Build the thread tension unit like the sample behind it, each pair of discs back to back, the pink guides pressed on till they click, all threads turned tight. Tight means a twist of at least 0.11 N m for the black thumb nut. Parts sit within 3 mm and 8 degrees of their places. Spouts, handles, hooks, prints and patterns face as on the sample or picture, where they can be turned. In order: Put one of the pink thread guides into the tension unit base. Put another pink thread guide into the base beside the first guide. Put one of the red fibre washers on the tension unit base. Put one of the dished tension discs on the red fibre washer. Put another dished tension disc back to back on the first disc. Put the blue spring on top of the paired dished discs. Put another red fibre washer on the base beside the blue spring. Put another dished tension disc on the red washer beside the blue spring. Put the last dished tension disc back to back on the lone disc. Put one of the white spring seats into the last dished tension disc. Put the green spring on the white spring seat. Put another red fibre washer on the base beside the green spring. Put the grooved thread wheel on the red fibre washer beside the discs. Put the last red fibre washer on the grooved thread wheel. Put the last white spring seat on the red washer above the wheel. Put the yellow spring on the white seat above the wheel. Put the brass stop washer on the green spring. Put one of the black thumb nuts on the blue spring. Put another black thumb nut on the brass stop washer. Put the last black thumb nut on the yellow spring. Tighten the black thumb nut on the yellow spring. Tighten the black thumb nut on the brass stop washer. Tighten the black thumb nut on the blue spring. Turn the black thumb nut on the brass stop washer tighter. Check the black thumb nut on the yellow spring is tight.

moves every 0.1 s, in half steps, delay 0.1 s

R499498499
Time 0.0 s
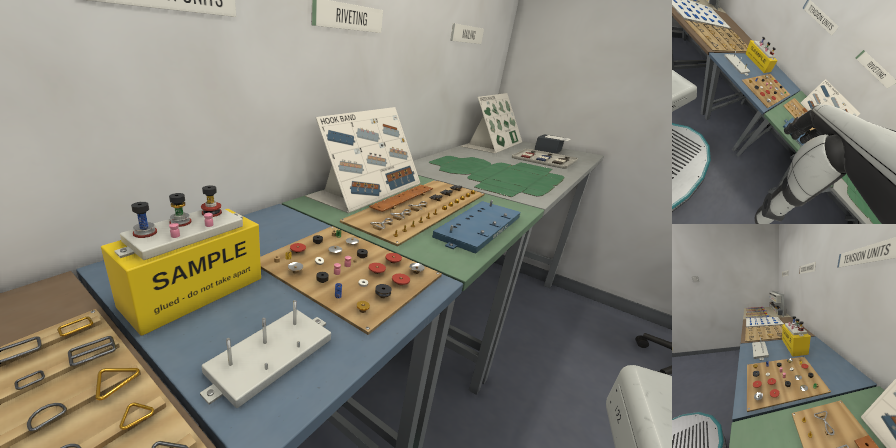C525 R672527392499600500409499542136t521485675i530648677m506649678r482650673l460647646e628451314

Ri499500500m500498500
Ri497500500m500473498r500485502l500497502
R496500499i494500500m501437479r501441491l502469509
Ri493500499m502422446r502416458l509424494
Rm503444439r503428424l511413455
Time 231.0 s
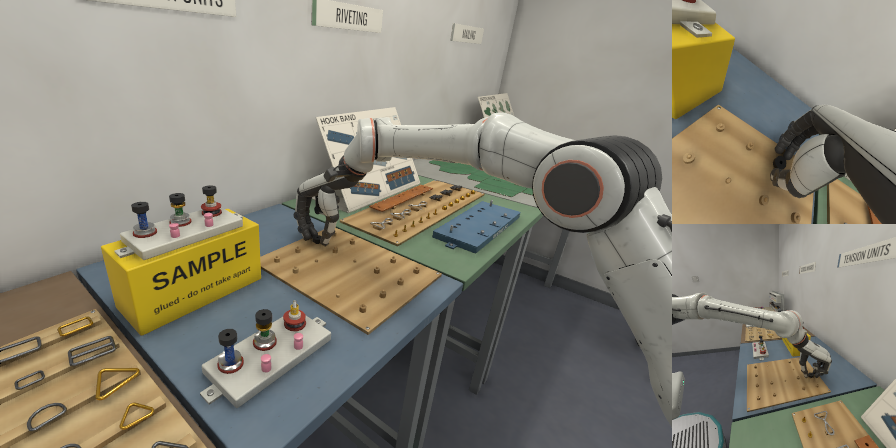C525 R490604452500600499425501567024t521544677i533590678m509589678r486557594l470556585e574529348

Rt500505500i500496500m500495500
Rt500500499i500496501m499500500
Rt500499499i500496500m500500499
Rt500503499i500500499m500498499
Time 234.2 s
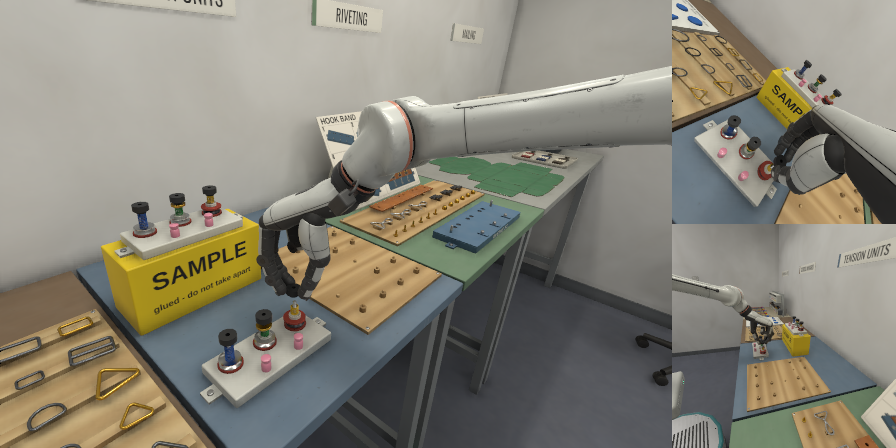C525 R484586372500600500411500545016t522548677i533586677m509585678r486561579l469560572e599504301

hold
hold
Rt499512496m500492496
R501498501
hold
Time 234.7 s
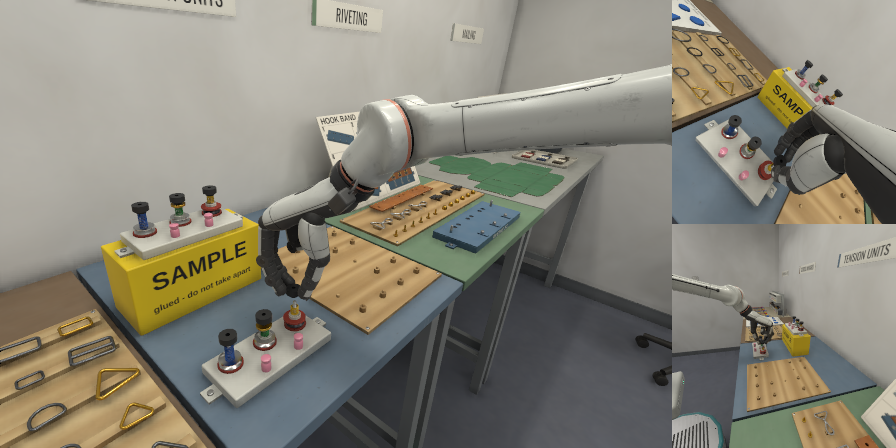C525 R484586372500600500410500544017t521548677i533586677m509585678r486561579l469560572e598504301

R501500501
hold
hold
hold
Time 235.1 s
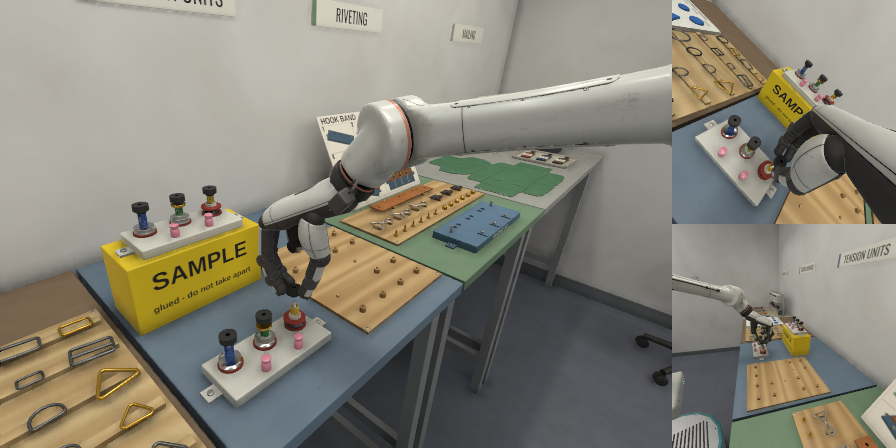C525 R484586372500600500410500545017t521548676i533586677m509585678r486561579l469560572e598504301

R503504500501500501500
R504508498504500501500
R503510497
R501510499
R503510500
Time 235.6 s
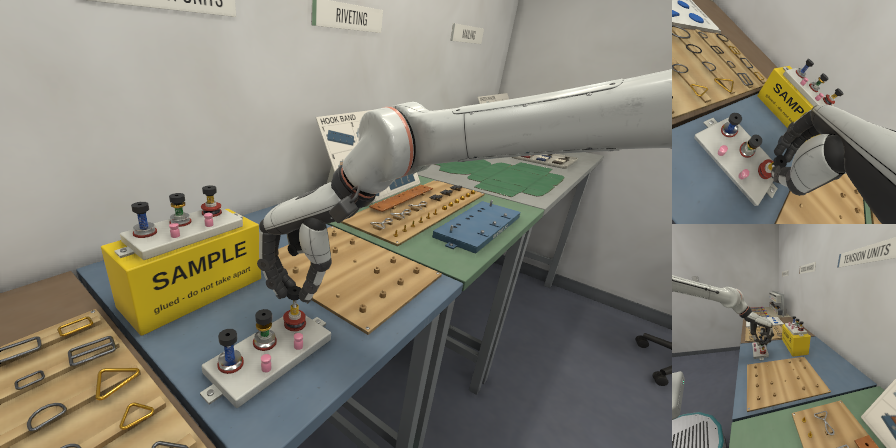C525 R485588372500600502410499545017t521548676i533586677m509585678r486561579l469560572e599504301

R503508500
R501506499
R501506499500502500500
R500502500500510500500
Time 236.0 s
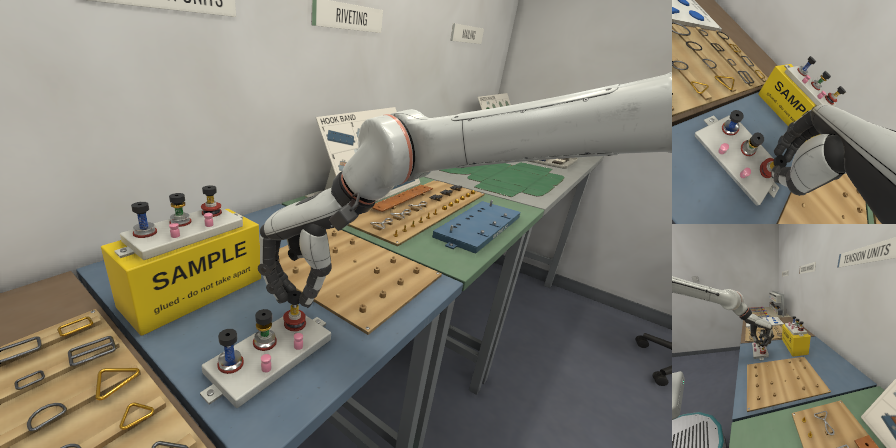C525 R485590372500600502411499545017t521548676i533586677m509585678r486561579l469560572e599504301

R500500500500518500500
R501498499500524500500
R501498499500530500500
R500498500500532500500
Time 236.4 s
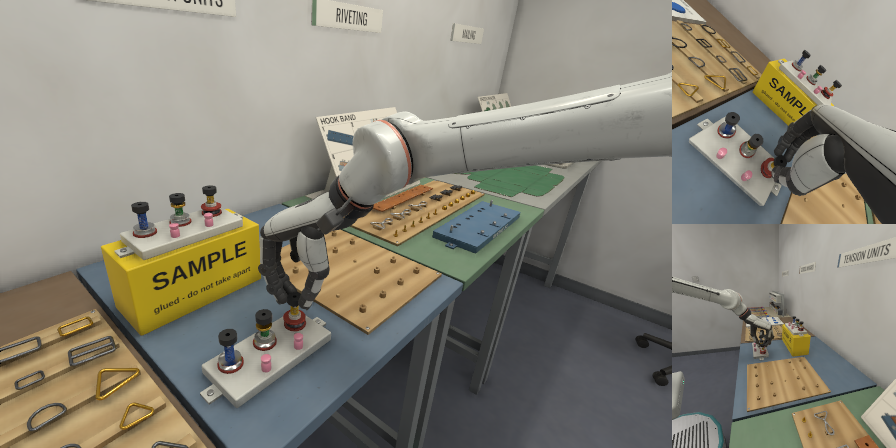C525 R485591372500600501418500558017t520548676i533585677m509585678r486561579l469560572e599504300

R500498500501532499500
R501498499501530499500
R500498500501530501500
R500498500501526501500
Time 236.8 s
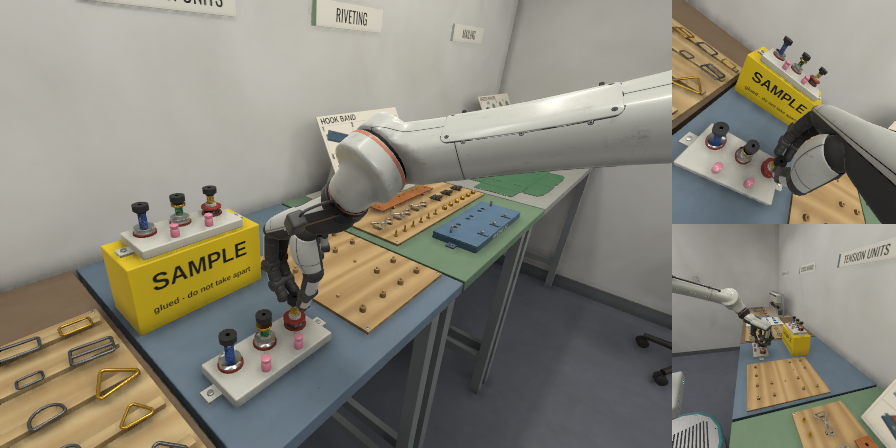C525 R485591372500600501434500575017t520548676i533585677m509585678r486561579l469560572e598504300

R501498501501522499500
R501498501501512499500
hold
R501498501500500500500
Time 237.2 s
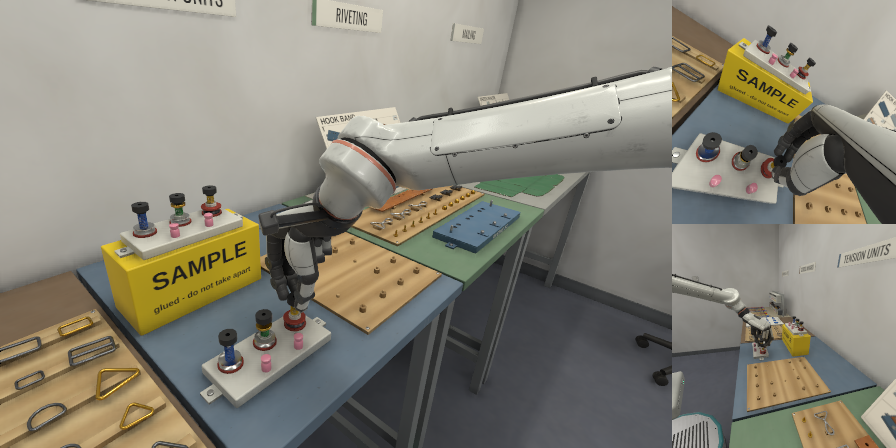C525 R485591372501600502445499584017t520547676i533585677m509585678r486561579l469560572e597504300

hold
Rt501510498i500497500m500493498
Rt500503499i500499500m500498499
Rt500499500i500501500m500501500
Rt500499500i500502500m500502500
Rt500499500i500503500m500502500
Rt500498500i500503500m500503500
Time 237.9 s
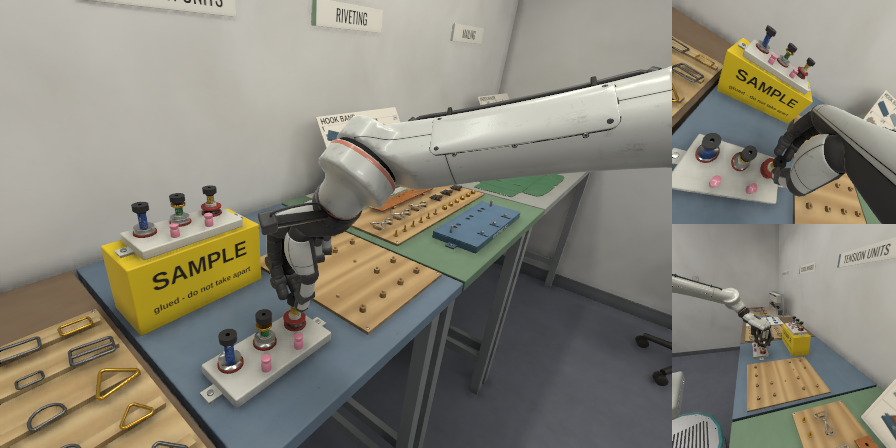C525 R485591372501600501445499584020t520545677i533586678m509587678r486561579l469560572e597504300

Rt500494500i500506500m500506500r500499502l500499502
Rr500500505
Rt501496500m500504500r500499506l501497507
Rr500495506l502496506
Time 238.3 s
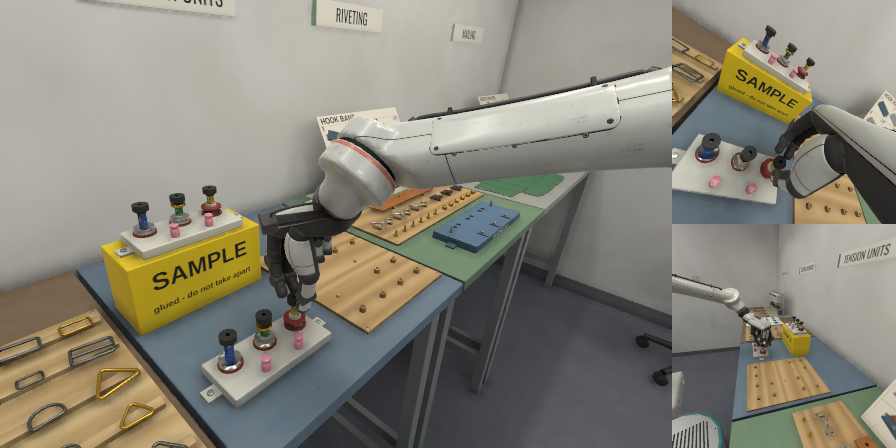C525 R485591372501600501445499584032t520540677i533592678m509593678r486561583l468559574e597504300

R501496499r500497507l501498507
R501482499r500500505l501499506
R504466498r500501505l500501504
R520466496500496500500i500501500l501500503
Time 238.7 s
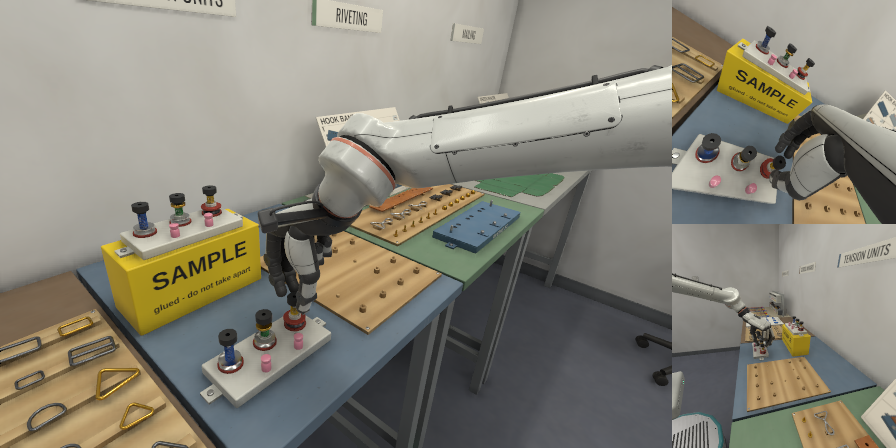C525 R485588372501600502445499583033t521539677i533593678m509594678r486558591l470555583e598504299

R538472491500490500500
R562484485497482500500r500499502
R577494483497476500500r500499501
R580498483497474500500
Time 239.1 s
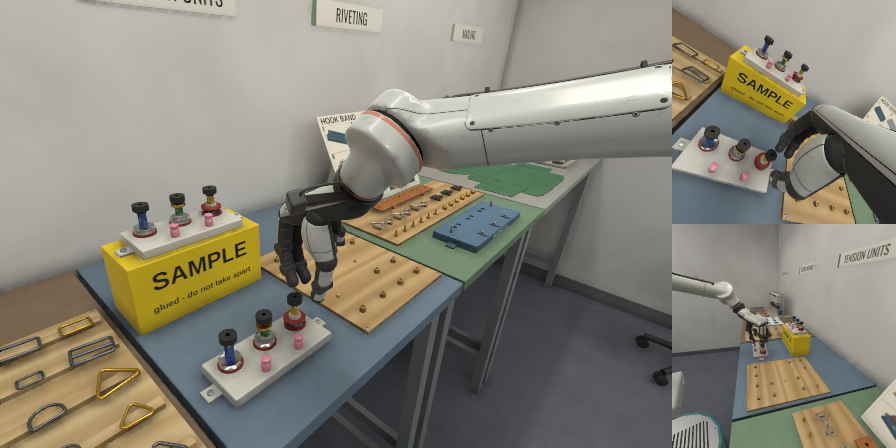C525 R494584369500600501437500577034t521539677i533594678m509594678r486557594l470555585e609504293

R570498485497476500500
R553498489497484500500
R535500491499492499500
R517500496
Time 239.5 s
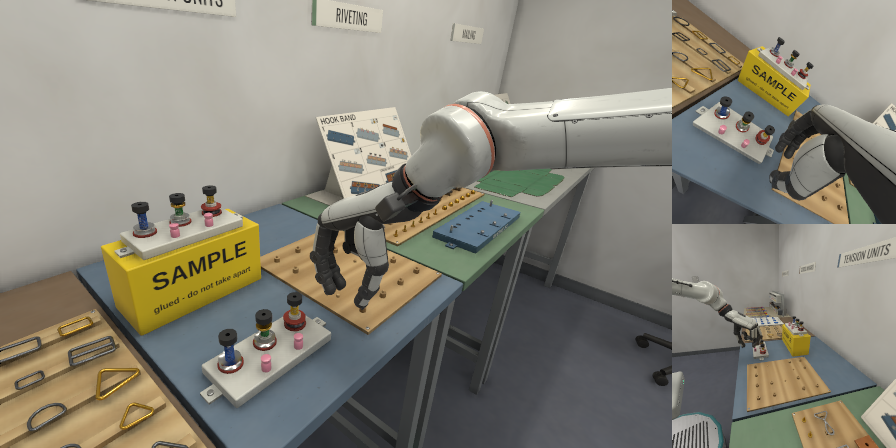C525 R508583366499600500426499567034t521539677i533594678m509594678r486557594l470555585e619505286

hold
R500500500499500499500
hold
hold
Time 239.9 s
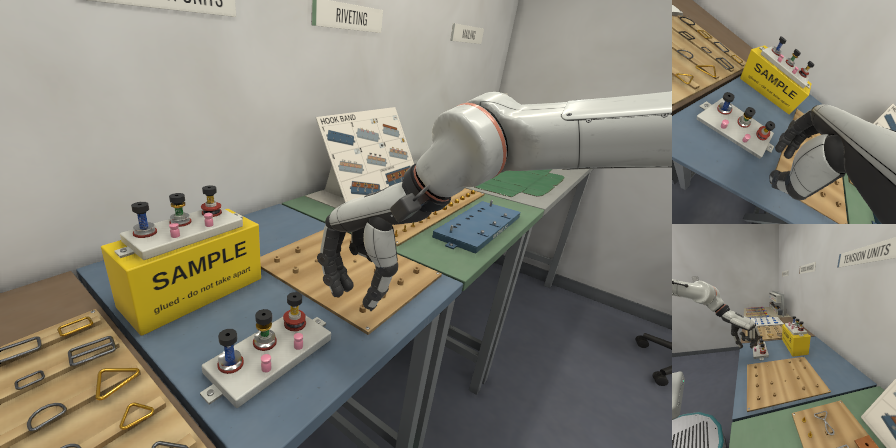C525 R509584366500600500425500566034t521539677i533594678m509594678r486557594l470555585e618505286

hold
Rt521509500i502516502m500507502r500500502
Rt555534488i504552498m500540507r499500524l500499506
Rt570560467i504586479m499586495r494538569l495510541
Rt551578445i502583464m497602474r486611565l481556562
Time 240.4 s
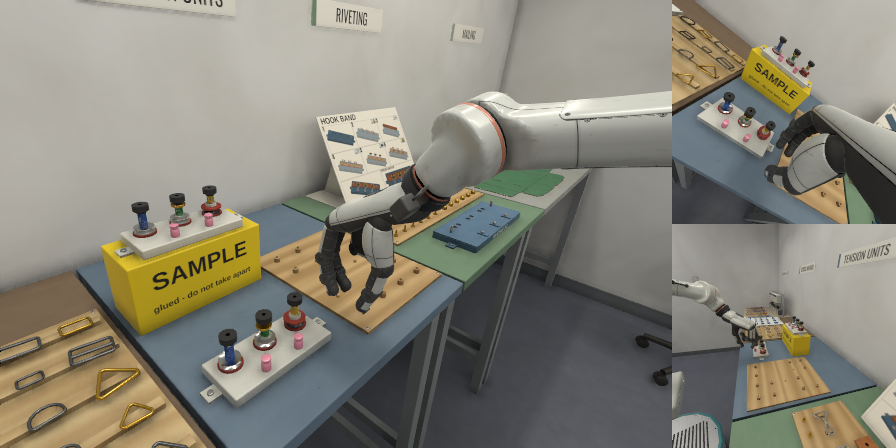C525 R509584366500600500425500566045t560557673i537628679m509618684r486555609l470555589e618505286

Rt505580437i500552468m497581460r490639522l469607535
Rt487551458i499521482r495609477l477606496
Rt489519484i500509491m499509491r502535482l492552485
Rt497499503i501499501m500486512r501504497l500514490
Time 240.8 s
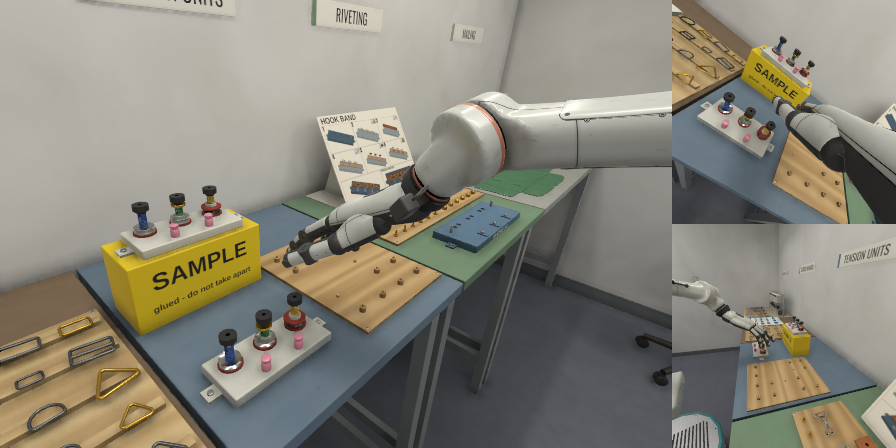C525 R509584366500600500425500566040t586645605i537697644m507716647r475697647l442663632e618505286

Rt495487516i503484515m500423534r503459523l501492506
Rt482479524i504472523m501361500r507390510l511442517
Rt469473523i503468522m501365439r510363454l524393487
Rt468480512m501421417r507404417l523402446
